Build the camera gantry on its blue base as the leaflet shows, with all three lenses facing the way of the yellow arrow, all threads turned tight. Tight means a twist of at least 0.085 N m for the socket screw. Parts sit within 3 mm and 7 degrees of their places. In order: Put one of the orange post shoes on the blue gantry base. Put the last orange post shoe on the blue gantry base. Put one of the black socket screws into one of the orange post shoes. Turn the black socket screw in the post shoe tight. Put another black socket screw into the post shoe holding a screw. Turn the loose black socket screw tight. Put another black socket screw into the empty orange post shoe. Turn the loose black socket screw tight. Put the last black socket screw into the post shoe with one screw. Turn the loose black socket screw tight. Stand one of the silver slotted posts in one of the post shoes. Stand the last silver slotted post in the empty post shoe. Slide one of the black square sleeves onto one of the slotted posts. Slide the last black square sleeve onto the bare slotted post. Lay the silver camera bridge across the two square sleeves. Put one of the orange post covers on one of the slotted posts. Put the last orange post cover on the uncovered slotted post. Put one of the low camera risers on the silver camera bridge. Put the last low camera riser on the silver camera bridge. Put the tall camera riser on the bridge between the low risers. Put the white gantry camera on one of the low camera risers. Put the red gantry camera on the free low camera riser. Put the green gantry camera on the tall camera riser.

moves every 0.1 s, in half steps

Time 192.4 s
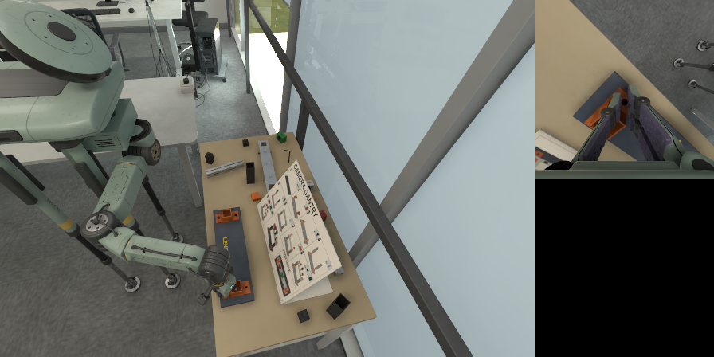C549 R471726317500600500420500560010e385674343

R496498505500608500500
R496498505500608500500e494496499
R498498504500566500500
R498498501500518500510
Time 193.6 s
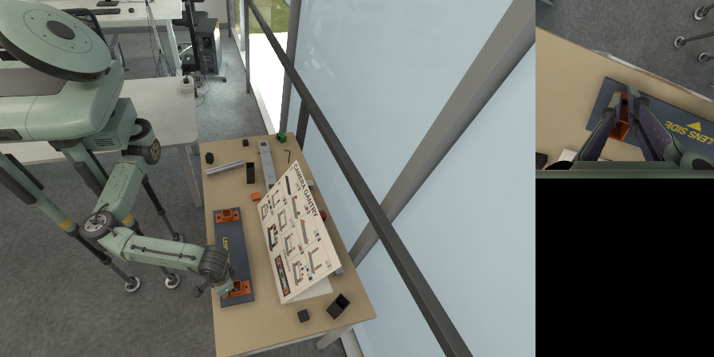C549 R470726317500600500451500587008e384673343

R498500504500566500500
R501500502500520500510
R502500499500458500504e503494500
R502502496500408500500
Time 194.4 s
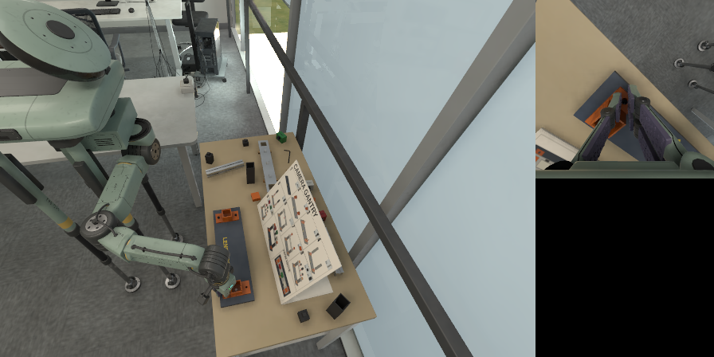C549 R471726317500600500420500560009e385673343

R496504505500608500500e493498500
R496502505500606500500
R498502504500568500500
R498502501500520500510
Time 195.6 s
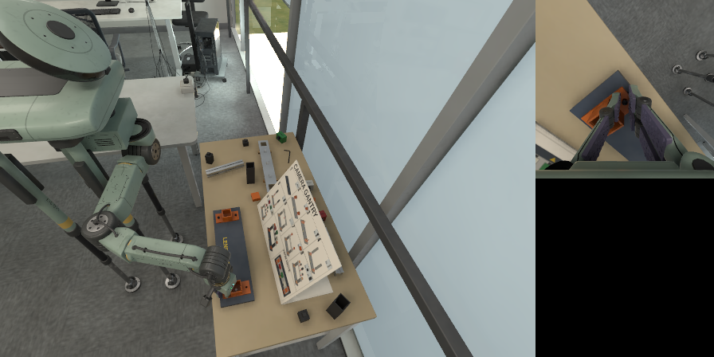C549 R471726317500600500411500546013e385674343

R497500502500550500487e496494501
R495500503500598500500
R495500503500614500500e494498499
R497498507500606500500
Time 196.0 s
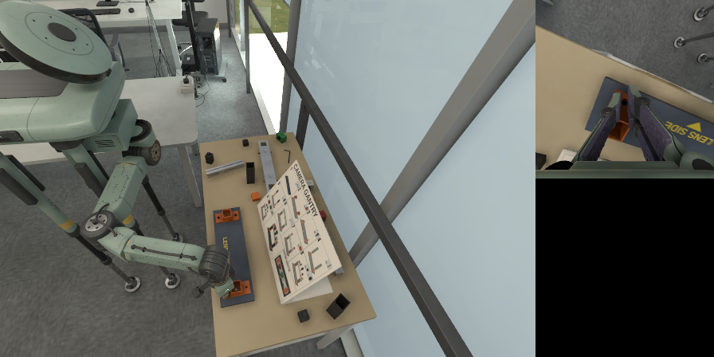C549 R470726317500600500450500587009e384673343

R498498504500568500500
R498498501500520500503
R500498497500458500500e500496500
R502498496500408500500
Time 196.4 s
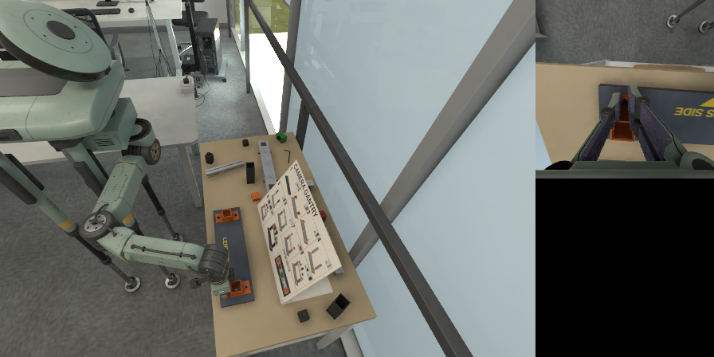C549 R470726318500600500465500594013e384673343

R504500495500384500500e507496500
R505502497500396500488
R502500499500482500500
R497500502500568500500e497500500
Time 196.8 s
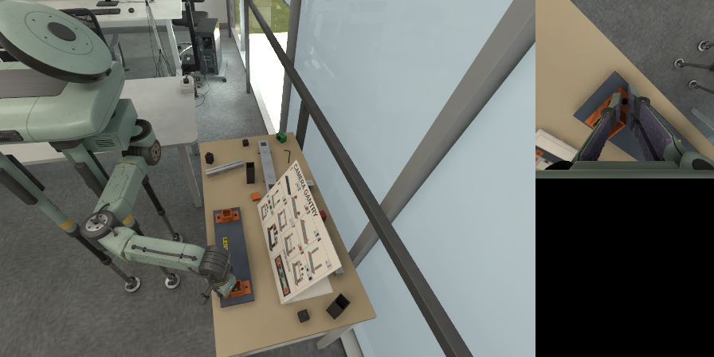C549 R471726317500600500420500560009e385673343

R496500505500608500500
R496500505500608500500e493498500
R498500504500570500500
R498500501500518500510
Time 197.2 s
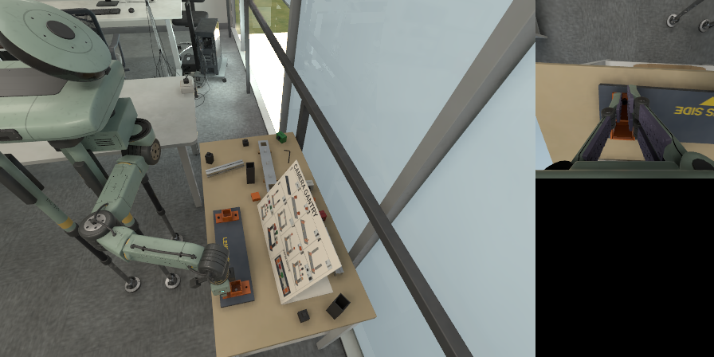C549 R470726318500600499476501597008e384673343

R500500497500458500504
R501500494500408500500e504498499
R504502495500386500500
R505500497500398500488
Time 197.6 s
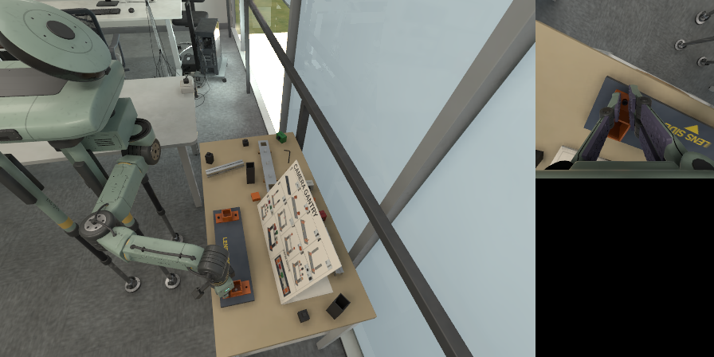C549 R471726317501600500429501571012e384673343

R503500500500478500500e503494500
R498498504500568500500
R496498505500608500500
R497498507500608500500e494498499
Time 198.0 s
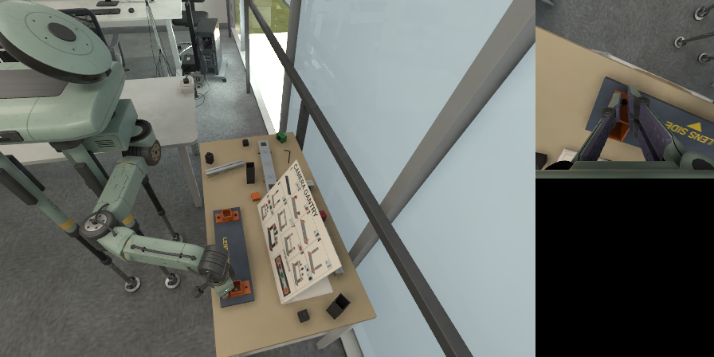C549 R470726317500600500451500587009e384674343

R498498504500564500500
R500498503500526500500
hold
R500498500502502499500
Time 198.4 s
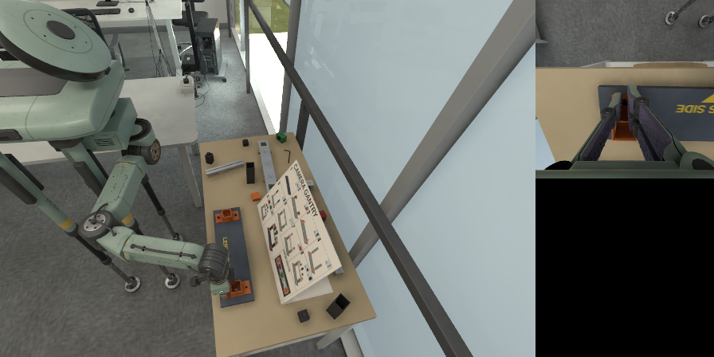C549 R470726318500600499478501598008e383673343

hold
R500498500500494500510
R500498497500452500504
R502500496500406500500e504498499
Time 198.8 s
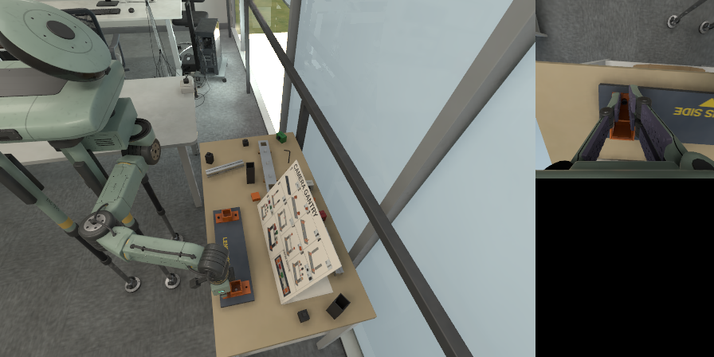C549 R470726318500600500464500593013e384673343

R504502495500388500500
R504500495498400501487
R502500499500478500500e503496500
R498500504500570500500
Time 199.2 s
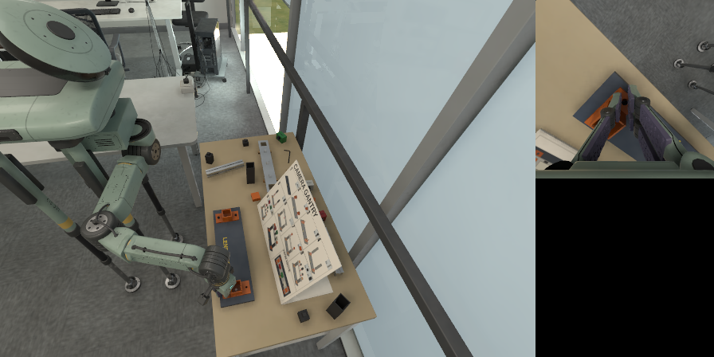C549 R471726317500600500420500560010e385673343

R496500505500608500500
R496500505500608500500e494498499
R498500504500568500500
R500500503500520500510
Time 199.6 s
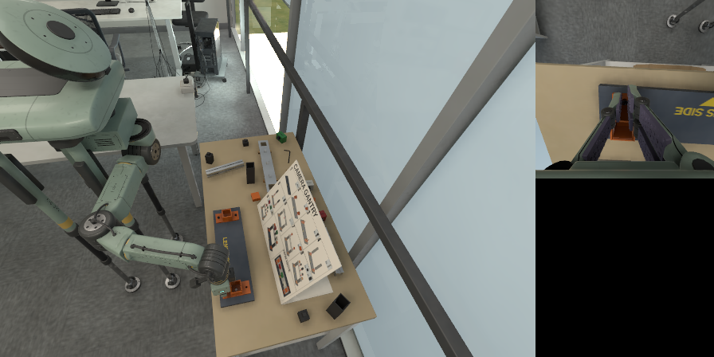C549 R470726318500600499476501597009e384673343

R502500499500458500504
R502500496500408500500e503498500
R503500493500386500500
R504498495500398500487
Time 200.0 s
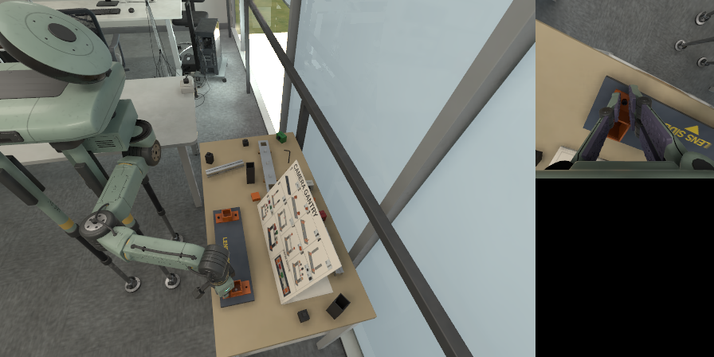C549 R471726317500600500429501570013e384673343

R502498499500480500500e502498499
R497502502500568500500
R496502505500608500500e494496499
R496500505500606500500
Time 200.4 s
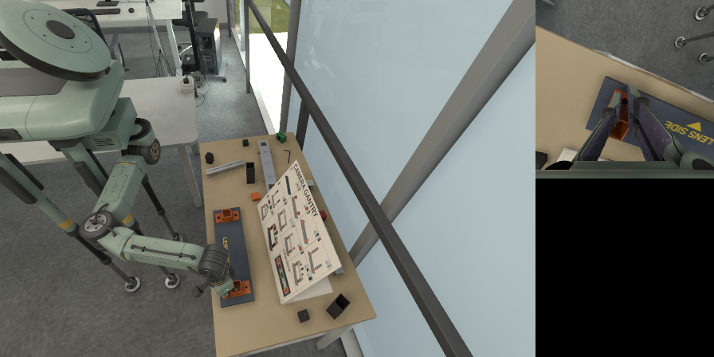C549 R470726317500600499450501587008e384673343

R498500504500566500500
R498500501502518499510
R500500497501458502504e503496500
R502500496501408502500
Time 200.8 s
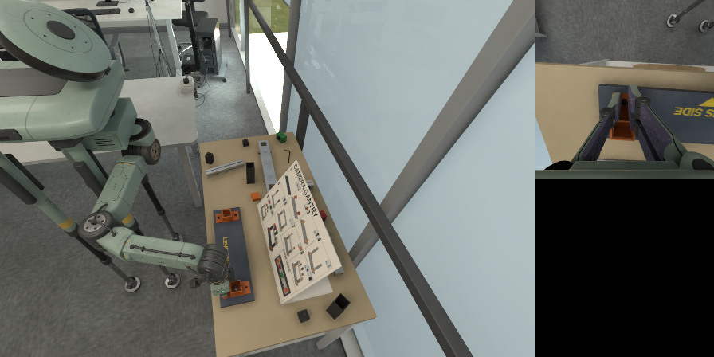C549 R470726318500600500465500594014e384673343

R505500494500384500500e506496501
R504502495500398500488e503498500
R500498500500482500500
R498498504500568500500
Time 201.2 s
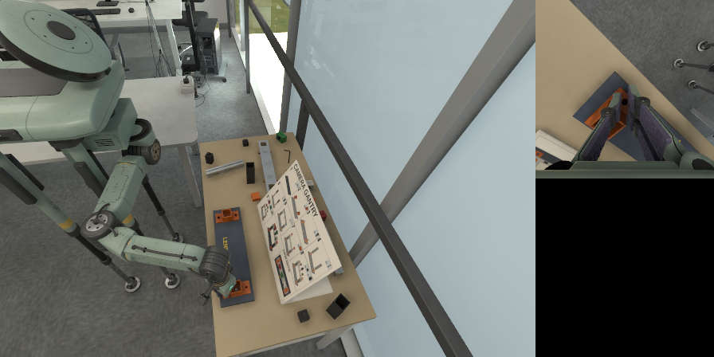C549 R471726317500600500420500560010e385673343

R496500505500608500500e493498500
R497500507500606500500
R498500504500570500500
R498500501500520500510
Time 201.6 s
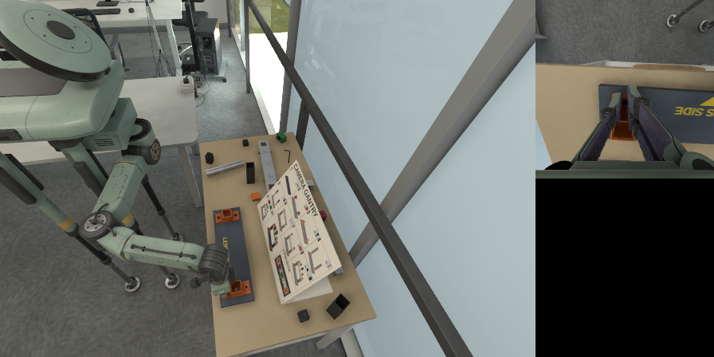C549 R470726318500600500477500597009e384673343

R500500497500456500504e500496500
R502500496500406500500
R504500495500386500500e503500500
R505500497500402500487
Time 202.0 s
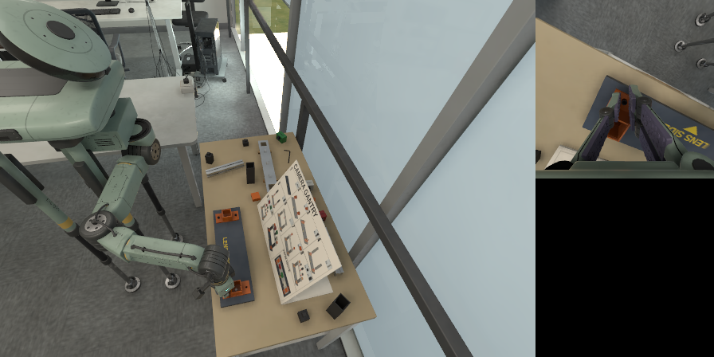C549 R471726317500600500428500569013e384673343

R502498499500484500500
R497500502500570500500e497498500
R496500505500608500500
R496500505500606500500e496496501
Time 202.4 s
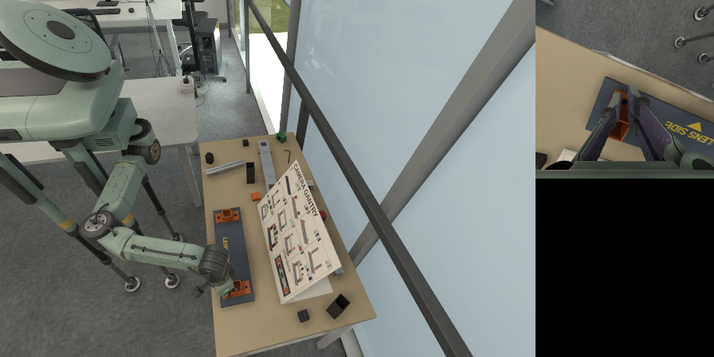C549 R470726317500600500450500587009e384674343

R498500504500568500500
R498500501500518500510
R500500497500458500504
R502500496500408500500e506498498
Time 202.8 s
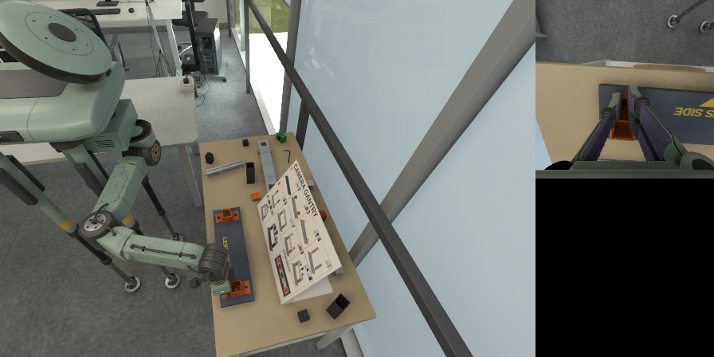C549 R470726318500600499465501594013e384674343

R504500495500386500500
R504500495500400500487
R502502499500480500500e503496500
R498500504500568500500
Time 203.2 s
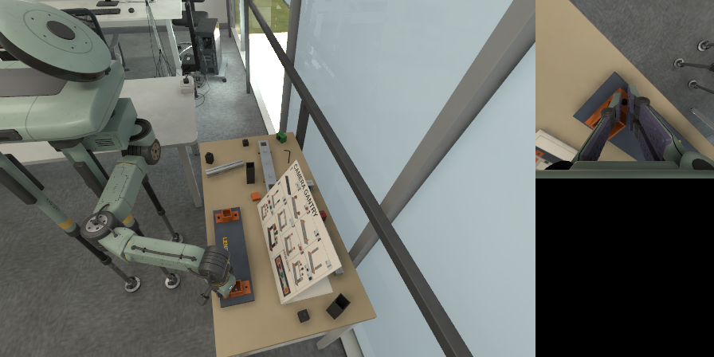C549 R471726317500600500420500560009e384673343

R496500505500608500500
R497500507500608500500e494498499
R500500500500486500500
hold
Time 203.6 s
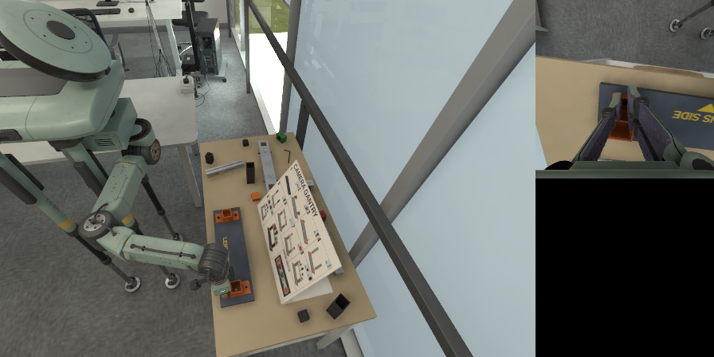C549 R470726317500600499453501588008e384673343

hold
R500500500
hold
R500496500500498500510
R500496500500500500505
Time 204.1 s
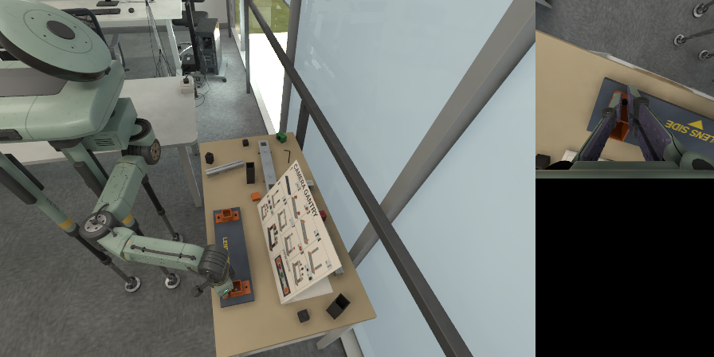C549 R470726317500600500444500583008e384674343

R500496500500500500500
hold
R500500500500496500500
R502500499500476500500
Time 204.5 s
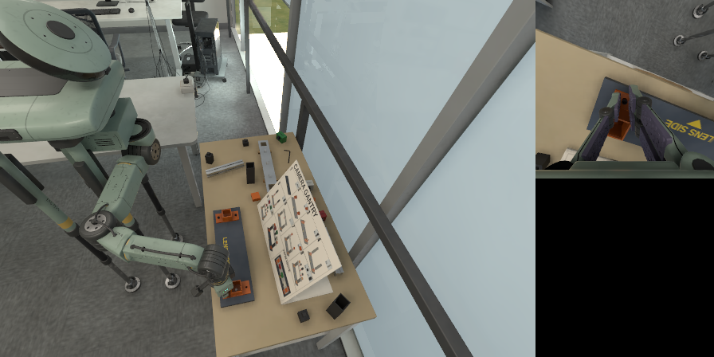C549 R470726317500600500443500582013e384674343

R503500498500452500500
R503500498500438500500e503498500
R503500498500438500500
R502500499500462500500
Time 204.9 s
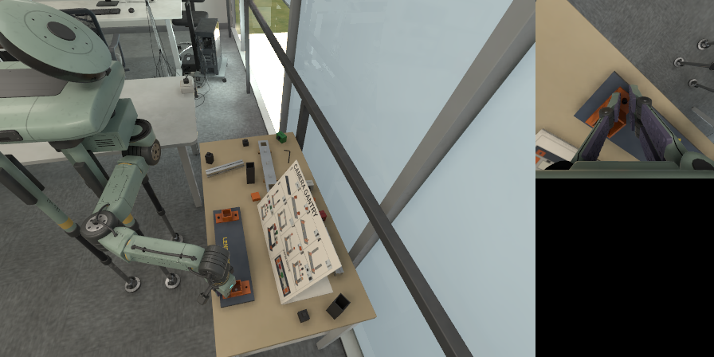C549 R471726317500600500415500552013e385674343

R500500500500486500500
hold
hold
R500502500500504500487
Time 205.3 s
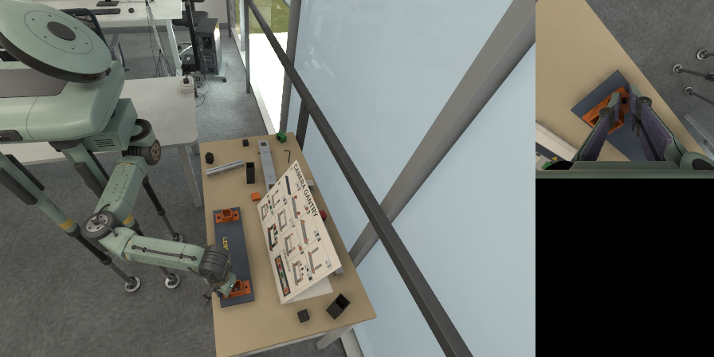C549 R471726317500600500411500546013e385674343

R500502500500508500500
R500502500500518500500
R498500501500526500500
R498500501500532500500
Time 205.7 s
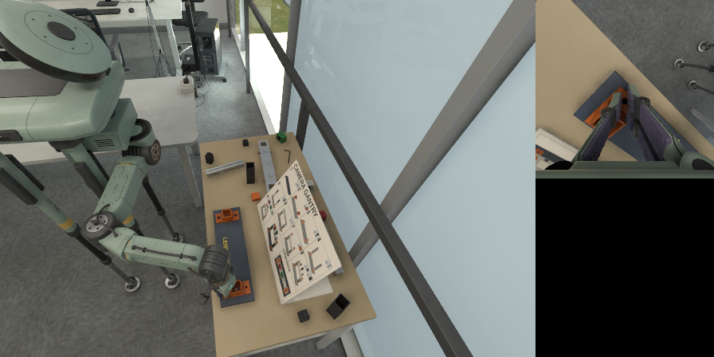C549 R471726317500600500418500557009e385674343

R498500501500536500500e502494499
R498500501500538500500
R498500501500538500500
R500500503500538500500
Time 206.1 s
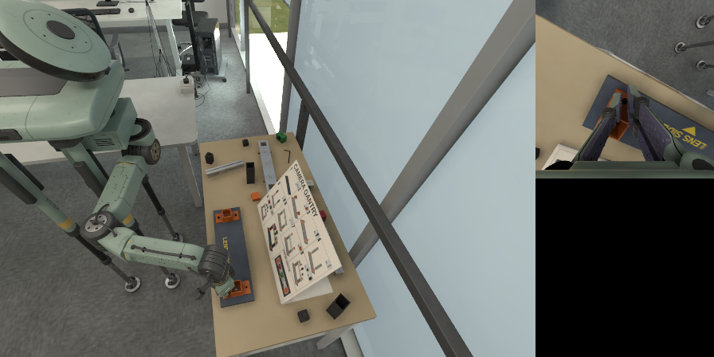C549 R470726317500600500437500578008e384674343

R500500503500536500500
R500500503500536500500e500492500
R500500503500534500500
R500500503500526500500
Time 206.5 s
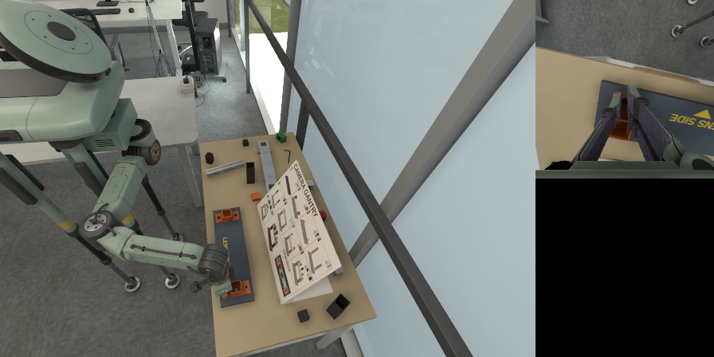C549 R470726318500600499460501592008e384673343

R500500500500488500500
hold
hold
hold
hold
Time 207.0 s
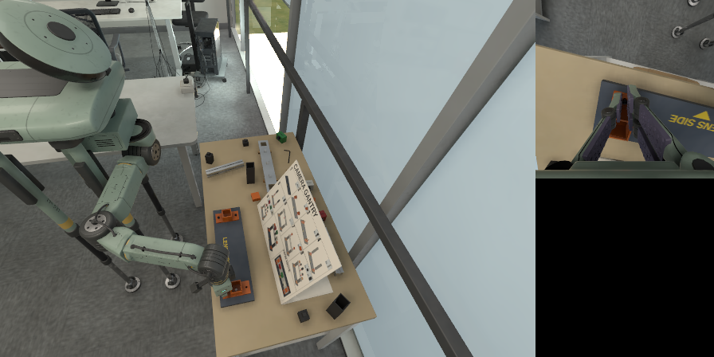C549 R470726317500600499456501590008e384674343

R500500500500498500510
R500500500500498500506
hold
hold
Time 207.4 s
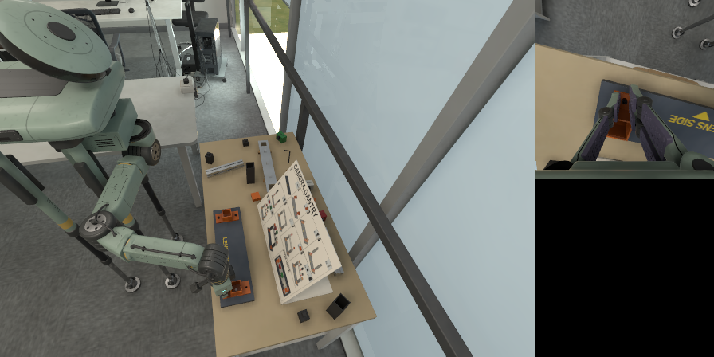C549 R470726318500600499455501589014e384674343

R500486500
R500460500
R496430512500504500500e501462502
R491410536500510500500e491448504
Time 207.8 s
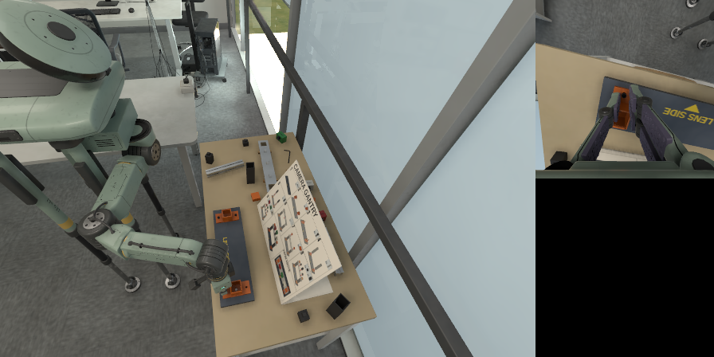C549 R470717319500600499456501590014e384669343

R490414566500514500500e482454505
R490438597501516502500e472446510
R495462618501518502507e478444510
R505480626503520500500e496462508
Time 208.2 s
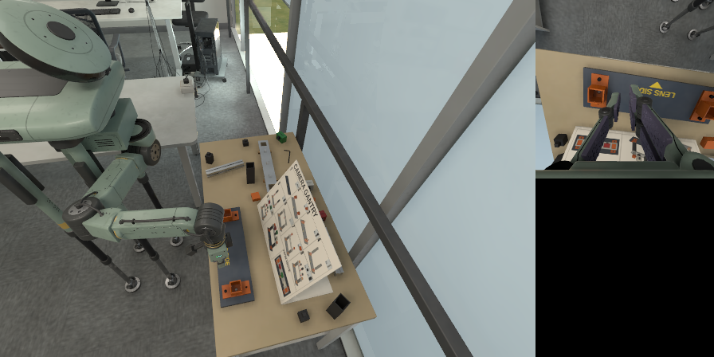C549 R468703338500600498467502594014e379658345

R522492629503522500500e518478505
R539498626503524500500e544482503
R550500621503524500500e562482505
R555500617503524500500e576480510
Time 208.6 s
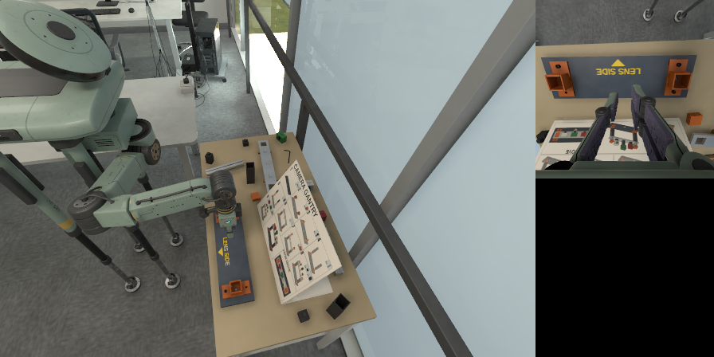C549 R475702365500600499483501599021e387653346

R561502618503524500500e584480515
R560500614502524499500e588478521
R559500612502526499500e589480526
R561500616502526499500e595480534
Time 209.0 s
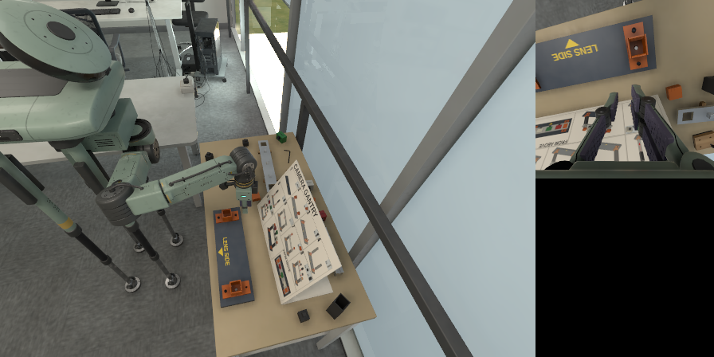C549 R487702390500600499502501600021e406648351

R561500616502526499500e595482541
R560500614502526499500e597500544
R560500614502526499500e602518548
R561500616502526499500e599512558
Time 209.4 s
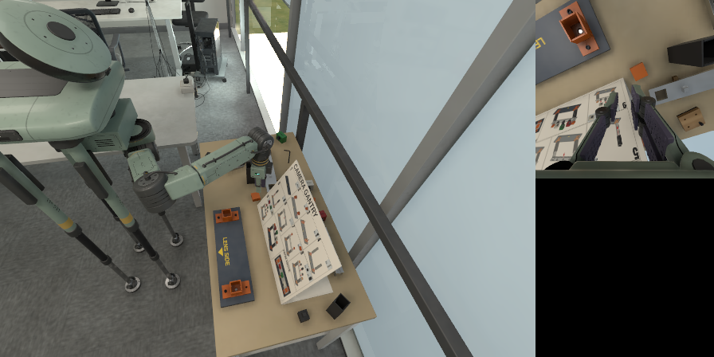C549 R500702415499600500522500598021e428647362

R560500614502526499500e590496569
R560500614500524497500e584490578
R566500608500522497500
R576502601502522499500
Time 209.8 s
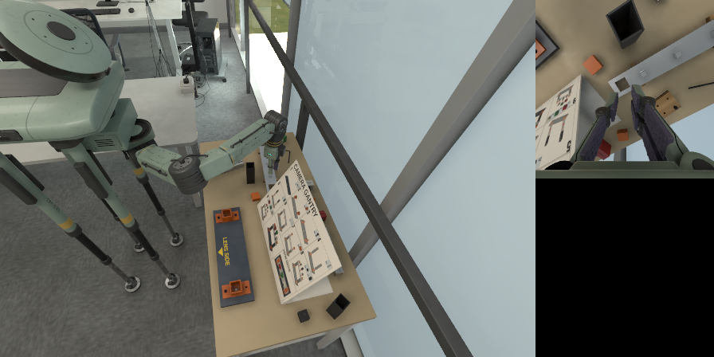C549 R514702441500600500540500592021e448646379

R586508591502522499500
R596514582500522497500e571516609
R599530568500520497500e561524608
R597554554500518497500e552542603
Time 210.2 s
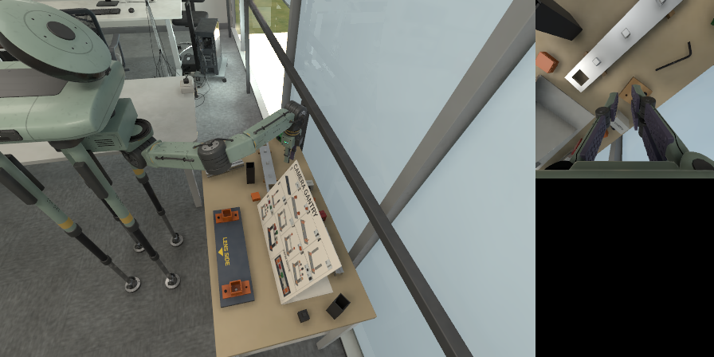C549 R533705460499600500554500584021e463651404

R578572535500514497500e538550578
R548576516499510496500e523544540
R521556502499506496500e509528509
R508526497
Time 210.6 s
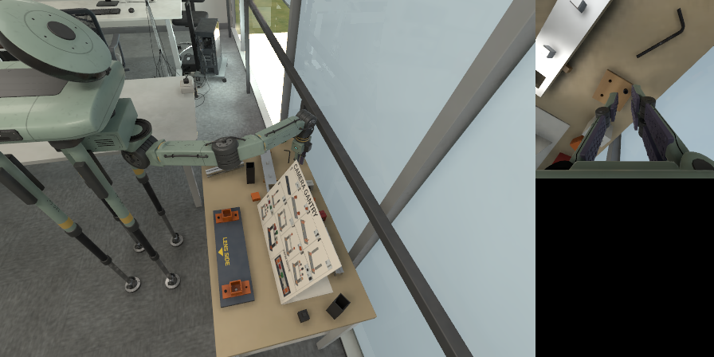C549 R544720465499600500561500579021e469660416

R503506498
hold
hold
hold
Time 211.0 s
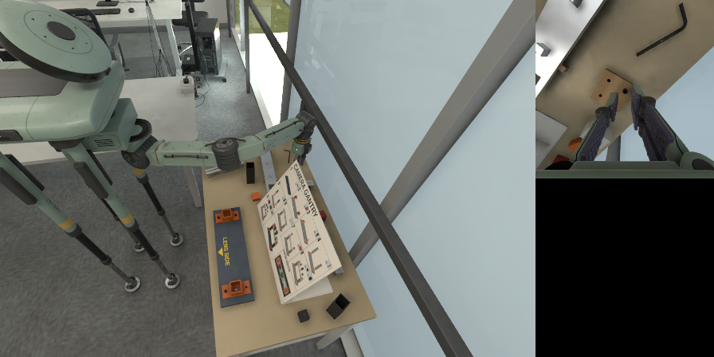C549 R545720465500600500561500579021e469660415

hold
R502496499
hold
hold
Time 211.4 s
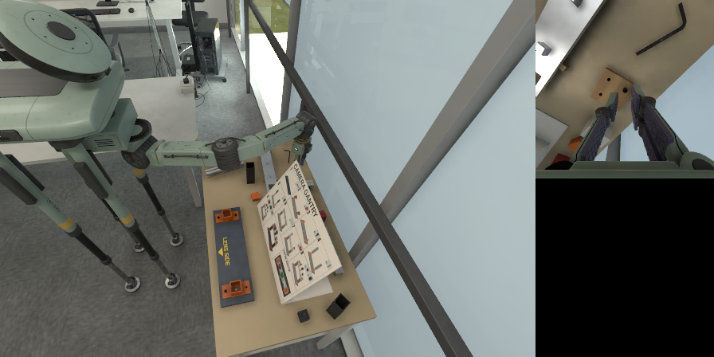C549 R545720465500600500561500579021e469660415

hold
R502514499500502500500
R503528498
R503530498
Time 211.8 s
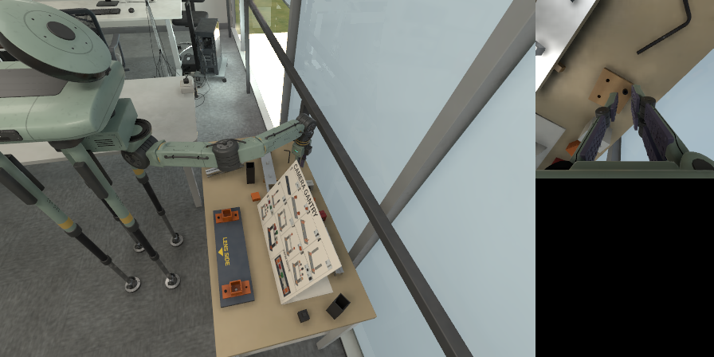C549 R545724465500600500562500579021e469662415

R500522500
R500512500
R500506500500500500479
hold
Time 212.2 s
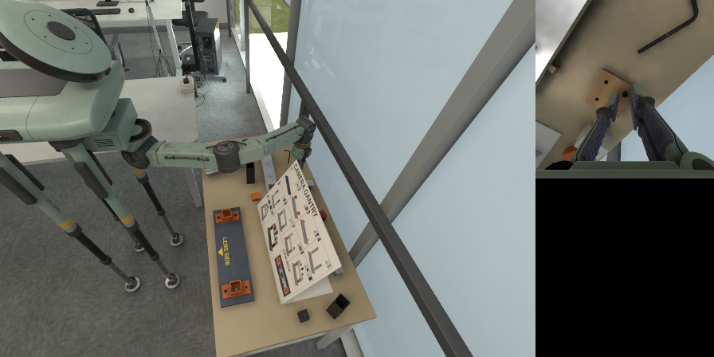C549 R545726465500600500562500579016e469663415

hold
hold
hold
hold
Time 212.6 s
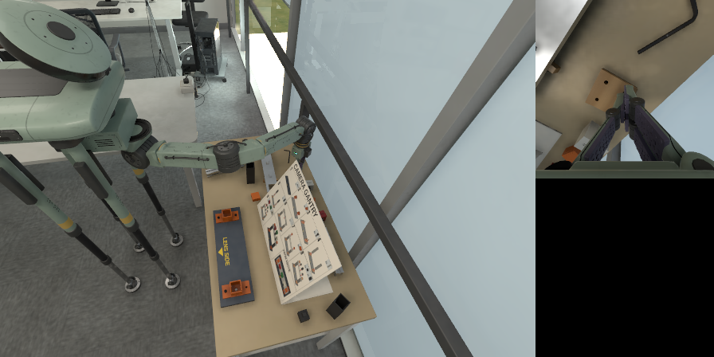C549 R545726465500600500562500579000e469663415

hold
hold
R500498500
R500478500
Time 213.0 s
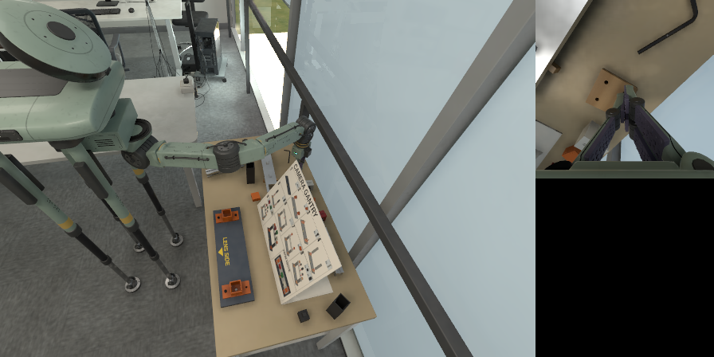C549 R545726465500600500562500579000e469663415

R496452498
R478424493500498500500e489456484
R469428487498496501500e486456476
R481460491e490474485
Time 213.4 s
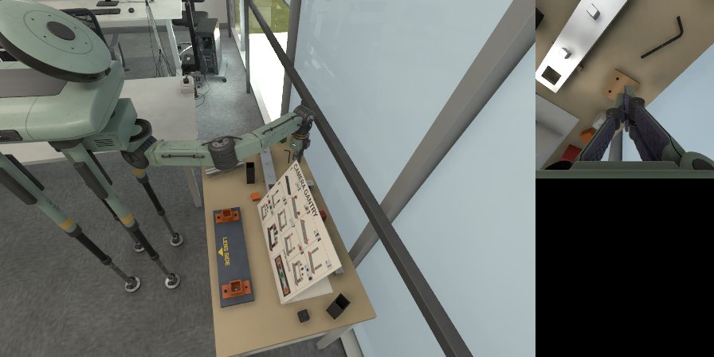C549 R541711463501600500561500580000e467656412

R496492498501498502500
hold
hold
R510514503500502500521
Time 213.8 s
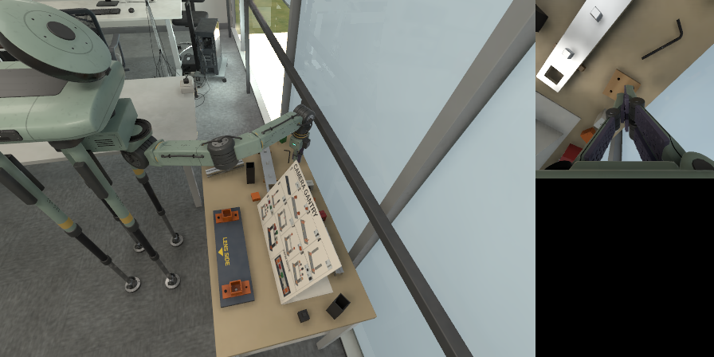C549 R541711463500600500560500580000e467655411

R522530507500504500500
R525544507
R519546506499502498500
R510530503499502498500
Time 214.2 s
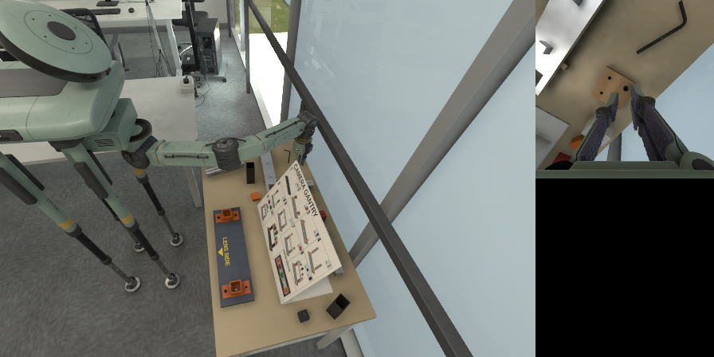C549 R545720464500600500562500579021e469661416

hold
hold
hold
hold
R500514500
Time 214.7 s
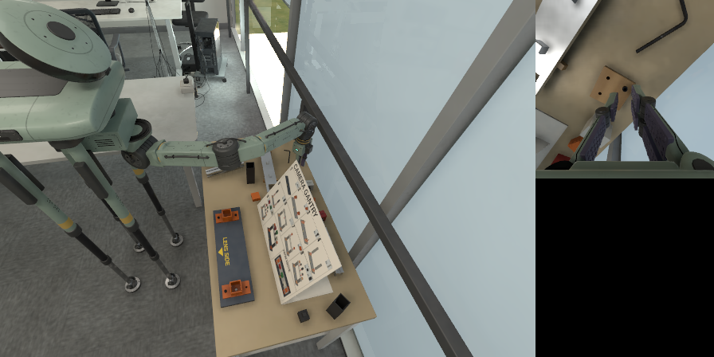C549 R546721464500600500562500578021e469661416

R500528500
R500530500
R500520500
R500510500
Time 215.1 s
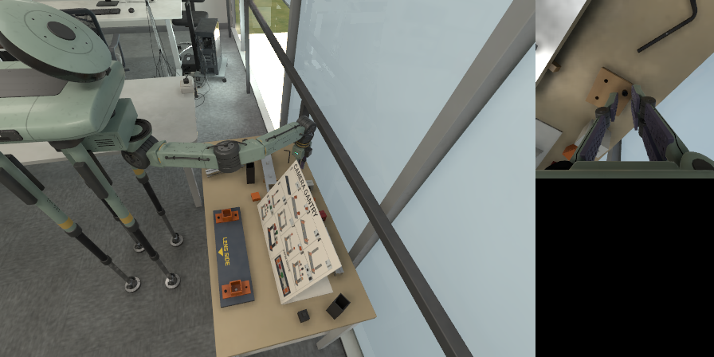C549 R546726464500600500562500578021e470664415

R500506500500500500479
hold
hold
hold
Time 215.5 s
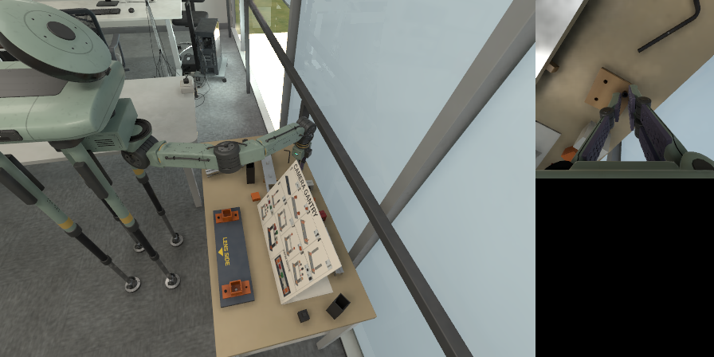C549 R546727464500600500562500578008e470664415

hold
hold
hold
hold
